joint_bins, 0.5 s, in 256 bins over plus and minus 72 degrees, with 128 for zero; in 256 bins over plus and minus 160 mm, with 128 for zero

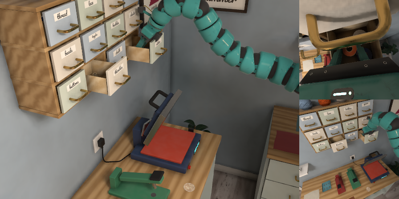R joints 27 34 -18 12 1 -38 11, 848 -173 1474, 56 0 -83, 0 -100 0, 43. Torso joints 880. Camera 327 920 1944, 34 -79 -51, -92 -39 -2

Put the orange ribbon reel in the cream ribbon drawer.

135 130 125 125 132 130 132 80 128
